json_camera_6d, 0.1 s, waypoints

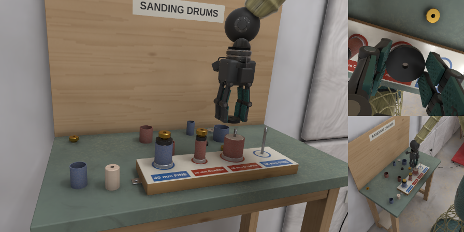R 159 -5 702, -6 96 27, 94 -4 33, 49. Camera 1180, 5 -96 -27
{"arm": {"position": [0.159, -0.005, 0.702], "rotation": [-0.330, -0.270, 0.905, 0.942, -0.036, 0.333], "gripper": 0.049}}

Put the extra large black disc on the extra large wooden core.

{"arm": {"position": [0.160, -0.002, 0.696], "rotation": [-0.329, -0.271, 0.904, 0.942, -0.037, 0.332], "gripper": 0.039}}
